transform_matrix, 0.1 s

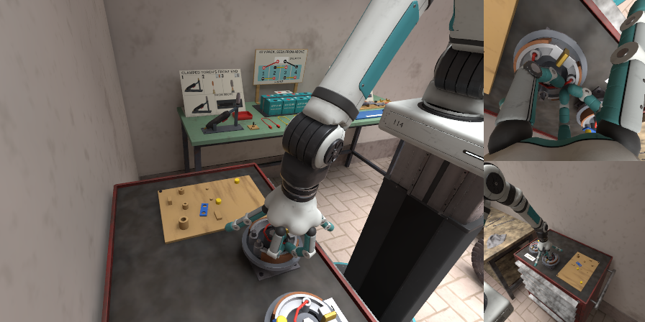R 564 48 61, 0 -8 -100, 37 93 -7, 11, tips 0 -13 132, 111 -36 131, 8 11 132, -8 11 133, -109 -35 133. Base. Camera 811 324 476, -39 -76 -52, -90 43 5
matrix: -0.931 0.366 0.001 0.564 0.365 0.928 -0.078 0.048 -0.029 -0.072 -0.997 0.061; gripper: 0.011; thumb: 0.000 -0.013 0.132; index: 0.111 -0.036 0.131; middle: 0.008 0.011 0.132; ring: -0.008 0.011 0.133; little: -0.109 -0.035 0.133
base: 0.000 0.000 0.000

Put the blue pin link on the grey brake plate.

matrix: -0.931 0.366 0.000 0.564 0.365 0.928 -0.078 0.048 -0.029 -0.072 -0.997 0.062; thumb: 0.000 -0.014 0.133; index: 0.113 -0.037 0.128; middle: 0.009 0.011 0.132; ring: -0.009 0.012 0.133; little: -0.113 -0.036 0.128
